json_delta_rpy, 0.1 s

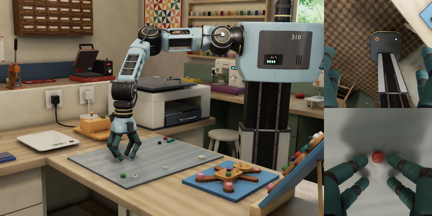R 347 -579 28, 0 1 -100, -61 79 0, 25, tips 18 -21 131, 19 21 131, -19 21 131, -19 -21 131. L 396 112 349, 0 0 -100, 0 -100 0, 112, tips 19 66 131, 19 -66 131, -19 -66 131, -19 66 131. Base. Camera 1587 -415 455, -98 -3 -21, -3 100 2

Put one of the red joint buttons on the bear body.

{}
